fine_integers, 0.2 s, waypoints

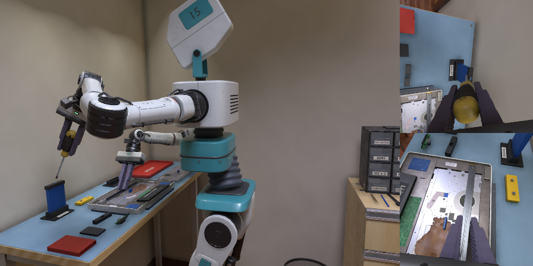R 439 38 36, 1 57 -82, 100 -1 0, 16. L 462 323 267, 50 -5 -87, 85 22 48, 33. Base. Camera -278 1112 449, 30 -94 -14, -95 -30 -2
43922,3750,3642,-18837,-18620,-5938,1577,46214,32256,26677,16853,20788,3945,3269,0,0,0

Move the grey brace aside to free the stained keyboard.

43921,3741,3692,-18938,-18548,-5981,0,46220,32226,26660,16849,20784,3947,2288,-13,8,1
